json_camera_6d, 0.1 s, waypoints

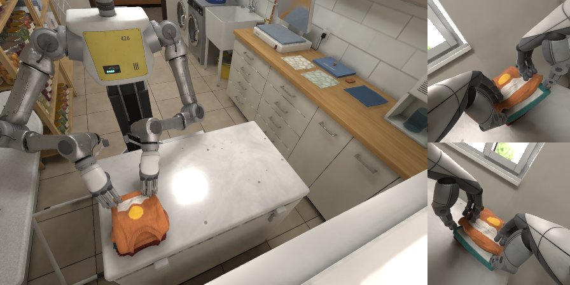R -365 202 753, 15 73 67, 57 49 -66, 33, tips 15 26 134, 25 75 135, 6 75 135, -11 72 131. L -261 176 789, -16 82 56, -26 -58 77, 33, tips 15 -26 134, 25 -76 135, 6 -76 135, -11 -73 131. Base. Camera 829, 9 -66 -74
{"right": {"position": [-0.365, 0.202, 0.753], "rotation": [0.807, -0.481, 0.344, 0.573, 0.491, -0.656], "gripper": 0.033, "thumb": [0.015, 0.026, 0.134], "index": [0.025, 0.075, 0.135], "middle": [0.006, 0.075, 0.135], "ring": [-0.011, 0.072, 0.131]}, "left": {"position": [-0.261, 0.176, 0.789], "rotation": [-0.952, 0.020, -0.305, -0.260, -0.579, 0.773], "gripper": 0.033, "thumb": [0.015, -0.026, 0.134], "index": [0.025, -0.076, 0.135], "middle": [0.006, -0.076, 0.135], "ring": [-0.011, -0.073, 0.131]}, "base": [0.000, 0.000, 0.000]}

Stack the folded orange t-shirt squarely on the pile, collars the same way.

{"right": {"position": [-0.370, 0.193, 0.757], "rotation": [0.820, -0.487, 0.301, 0.568, 0.630, -0.529], "gripper": 0.031, "thumb": [0.015, 0.027, 0.134], "index": [0.025, 0.075, 0.135], "middle": [0.006, 0.076, 0.135], "ring": [-0.011, 0.074, 0.131]}, "left": {"position": [-0.265, 0.166, 0.793], "rotation": [-0.939, 0.020, -0.344, -0.253, -0.718, 0.649], "gripper": 0.030, "thumb": [0.015, -0.027, 0.134], "index": [0.025, -0.074, 0.135], "middle": [0.006, -0.074, 0.135], "ring": [-0.011, -0.074, 0.132]}, "base": [0.000, 0.000, 0.000]}
